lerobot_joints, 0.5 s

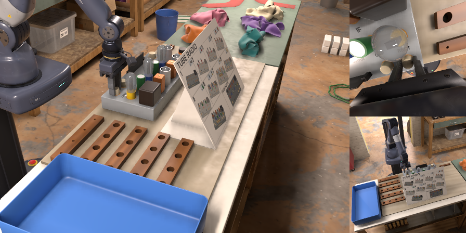R joints -21 33 110 1 37 14, 387 127 82, 0 0 -100, 12 -99 -1, 30. Torso joints 513. Base. Camera 1073 -789 750, -36 74 -57, 89 46 4
{"j1.pos": -20.9, "j2.pos": 32.6, "j3.pos": 110.0, "j4.pos": 0.6, "j5.pos": 37.4, "j6.pos": 13.8, "grip.pos": 28, "t1.pos": 512.6, "forward.pos": 0.0, "left.pos": 0.0, "turn_left.pos": 0.0}

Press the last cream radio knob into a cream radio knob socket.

{"j1.pos": -20.8, "j2.pos": 32.2, "j3.pos": 110.0, "j4.pos": 0.6, "j5.pos": 38.0, "j6.pos": 13.8, "grip.pos": 37, "t1.pos": 512.7, "forward.pos": 0.1, "left.pos": 0.0, "turn_left.pos": 0.0}
